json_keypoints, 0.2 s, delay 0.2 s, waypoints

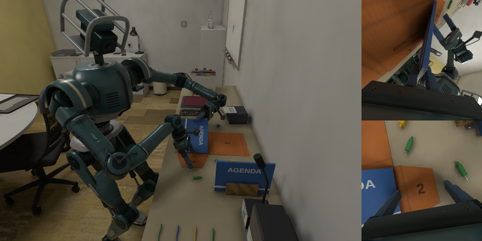R 454 44 806, 38 11 -92, 33 -94 2, 110. L 388 274 876, -41 -85 -35, 16 -44 88, 18. Base. Camera 762 -697 1435, -39 79 -47, 90 43 -2
{"right": {"points": [409.0, 30.7, 916.0, 433.0, 105.5, 804.4, 475.9, -17.2, 807.1]}, "left": {"points": [436.6, 375.6, 917.6, 391.1, 265.7, 892.8, 384.9, 282.5, 859.1]}, "base": [0.0, 0.0, 0.000]}

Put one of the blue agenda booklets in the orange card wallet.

{"right": {"points": [407.1, 35.0, 909.6, 431.1, 110.0, 798.1, 474.0, -12.7, 800.7]}, "left": {"points": [433.2, 383.5, 907.6, 390.2, 267.1, 895.6, 380.0, 296.8, 835.6]}, "base": [-0.2, -0.1, 0.000]}
